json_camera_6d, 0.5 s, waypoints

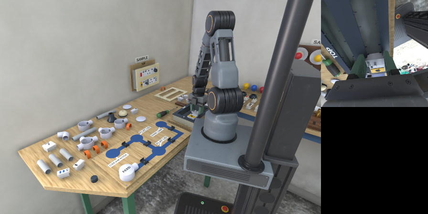R 219 19 1134, 0 89 46, 76 30 -57, 45. Base. Camera 626, 0 -89 -46
{"arm": {"position": [0.219, 0.019, 1.134], "rotation": [0.646, -0.355, 0.676, 0.763, 0.296, -0.574], "gripper": 0.045}, "base": [0.000, 0.000, 0.000]}

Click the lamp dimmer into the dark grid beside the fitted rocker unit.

{"arm": {"position": [0.219, 0.034, 1.142], "rotation": [0.651, -0.355, 0.671, 0.759, 0.301, -0.577], "gripper": 0.032}, "base": [0.000, 0.000, 0.000]}
